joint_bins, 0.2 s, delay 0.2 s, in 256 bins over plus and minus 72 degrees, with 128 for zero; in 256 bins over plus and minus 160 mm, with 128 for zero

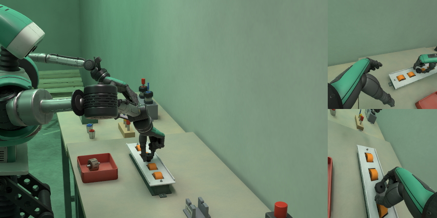R joints 109 36 -120 104 80 -33 27, 502 -28 72, -1 -1 -100, 67 74 -1, 26, tips 15 18 124, 15 76 125, 6 43 74, -10 40 66, -21 39 60. L joints 35 96 -34 120 113 -33 27, 458 255 192, 0 -64 -77, -100 2 -2, 96, tips 15 12 123, 21 -105 124, 4 -106 126, -13 -107 122, -27 -101 104. Torso joints 284. Base. Camera 89 -1733 796, 25 92 -30, 96 -26 1

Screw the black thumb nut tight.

115 127 144 116 148 111 82 70 128 128 128 128 128 128 128 128 128 128 128 128 128 128 128 128 128 128 128 128 128 128 255 128 128 128 128 128 128 128 128 128 128 128 128 128 128 128 129 128 128 128
